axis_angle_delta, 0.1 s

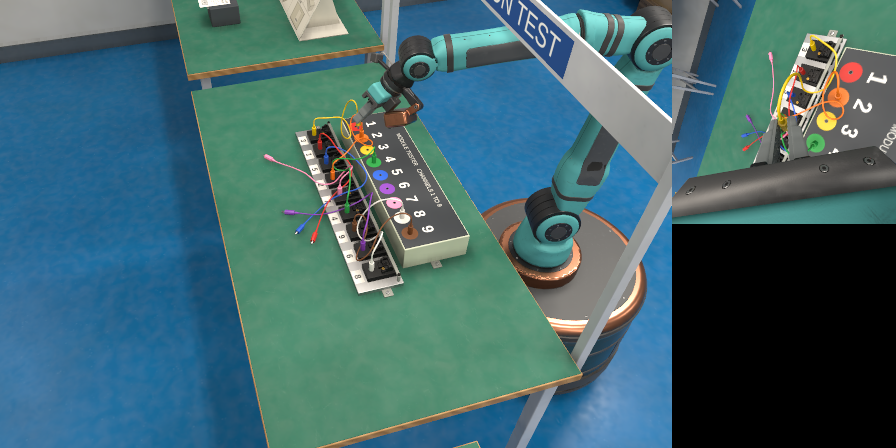R 645 -101 1004, 56 -16 -81, -67 -66 -34, 12. Base. Camera 925 1175 1962, -11 -68 -72, -99 17 0

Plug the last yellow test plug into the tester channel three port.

position: -4.1 -0.3 -5.4; rotation: -0.77 0.58 0.26 15.4; gripper: 0.0
base: 0.0 0.0 0.0
